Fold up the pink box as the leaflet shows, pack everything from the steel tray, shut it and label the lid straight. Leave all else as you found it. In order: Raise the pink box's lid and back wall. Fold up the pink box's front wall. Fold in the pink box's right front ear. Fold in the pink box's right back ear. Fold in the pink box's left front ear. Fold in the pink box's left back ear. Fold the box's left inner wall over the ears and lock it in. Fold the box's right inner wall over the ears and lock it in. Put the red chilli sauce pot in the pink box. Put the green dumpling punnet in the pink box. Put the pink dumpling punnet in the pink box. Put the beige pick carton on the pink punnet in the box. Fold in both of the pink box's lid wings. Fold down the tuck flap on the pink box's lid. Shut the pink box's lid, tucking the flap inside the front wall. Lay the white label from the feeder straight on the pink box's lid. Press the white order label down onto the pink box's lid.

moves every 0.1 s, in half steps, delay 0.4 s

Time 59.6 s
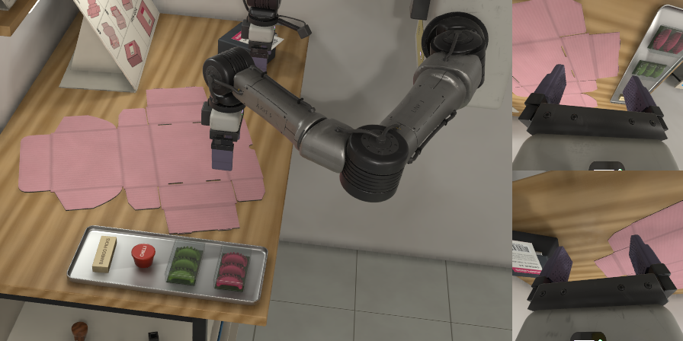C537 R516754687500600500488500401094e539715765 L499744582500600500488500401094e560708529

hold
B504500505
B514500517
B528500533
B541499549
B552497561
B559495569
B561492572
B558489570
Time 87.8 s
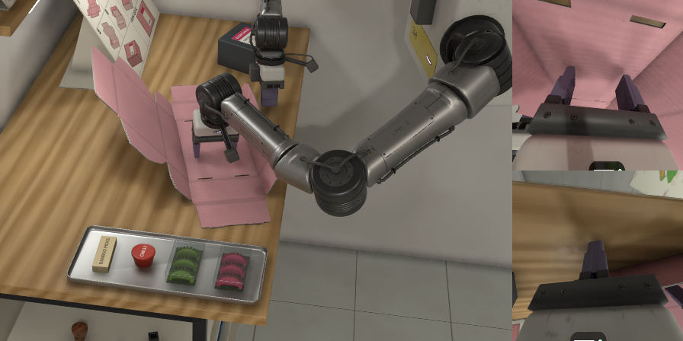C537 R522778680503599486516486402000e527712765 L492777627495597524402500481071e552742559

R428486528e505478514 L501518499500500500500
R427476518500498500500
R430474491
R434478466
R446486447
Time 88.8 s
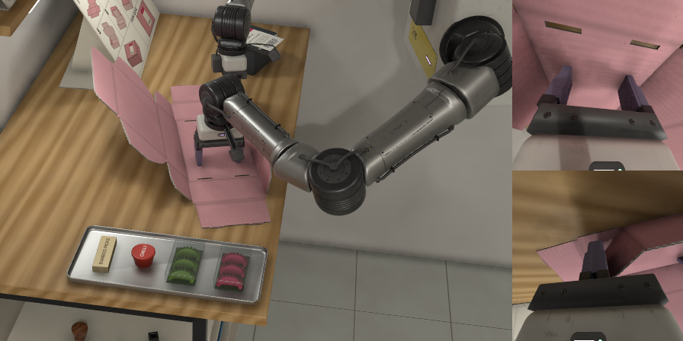C537 R499773679503599486520486403000e525708760 L494780625497599513402500480076e551742560

R543516450510500502500
R545520467507500502500
R530514486
R509504498
R473490524494500500500
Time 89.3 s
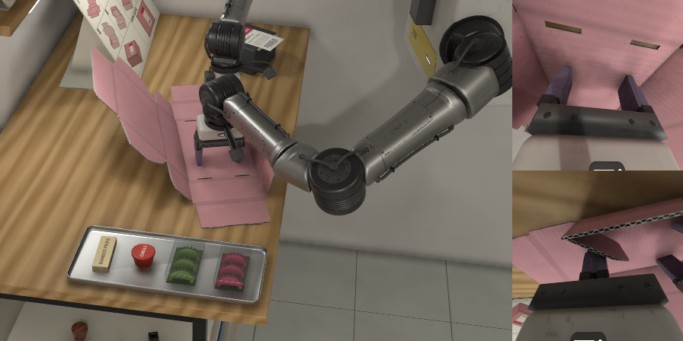C537 R498774660502600492520492402000e519708740 L494780625497599513402500480076e551742560

R446478547490500498500
R444478573489500497500
R457484583486500497500e520494584
R451490577476500495500
R433492564466500493500
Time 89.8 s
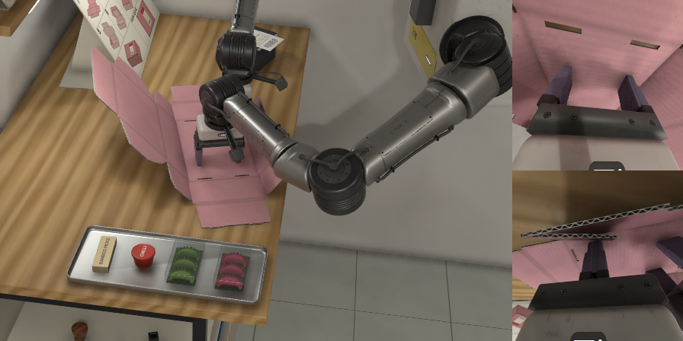C537 R502776657501600494520494402000e518709738 L494780625497599513402500480076e551742560

R420498549455500489500
R413498539445500488500
R408498535440502487500
R412498534442502490500
R447500522463500496500
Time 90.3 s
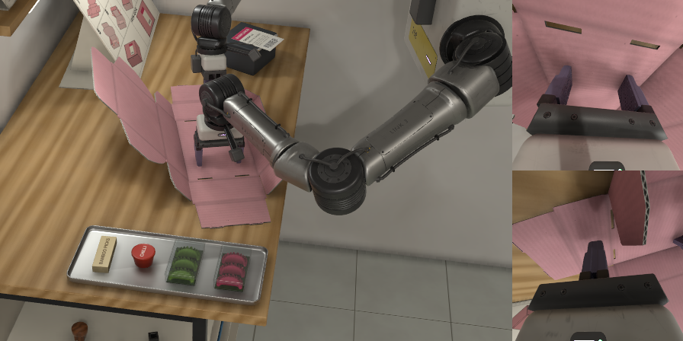C537 R489772675505598479519478404000e524711757 L494780625497599513402500480076e551742560

R481500506486500499500
R500500497497500500500
hold
R497502497
R466500493
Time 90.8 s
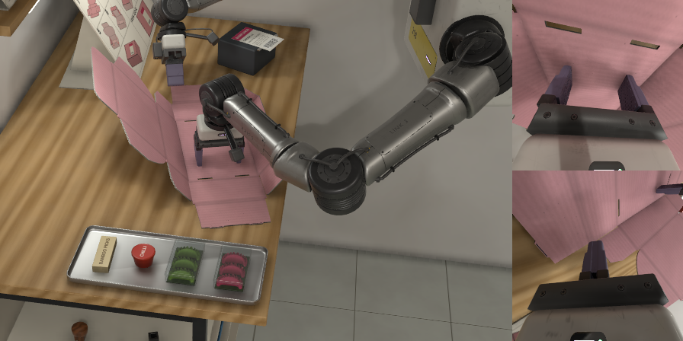C537 R466771685513575435515434426000e527725760 L494780625497599513402500480076e551742560

R436500486
R429500481
R436502483
R450506484
R476518476
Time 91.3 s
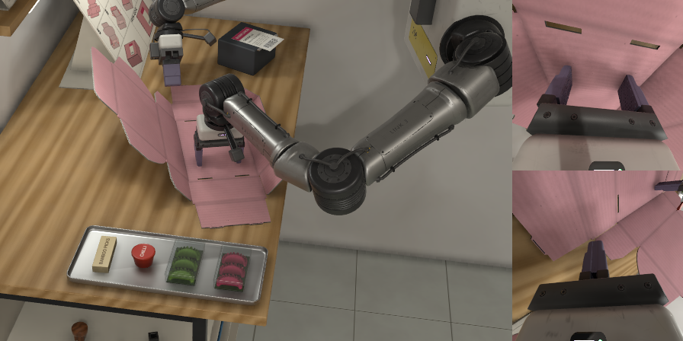C537 R463771685513574434514433427000e526726757 L494780625497599513402500480076e551742560

R500534470
R511542468
R516536470
R529518487e506508546
R542502505
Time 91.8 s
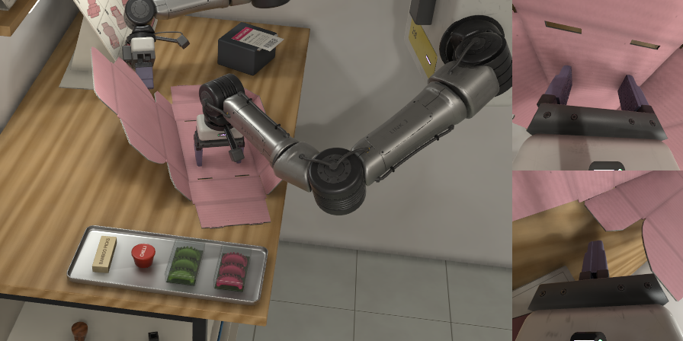C537 R448772680514574434515432428000e520725732 L494780625497599513402500480076e551742560

R550488514
R551482505501500501500
R551478497503500506500
R551476488506500513500
R549472477520502525500
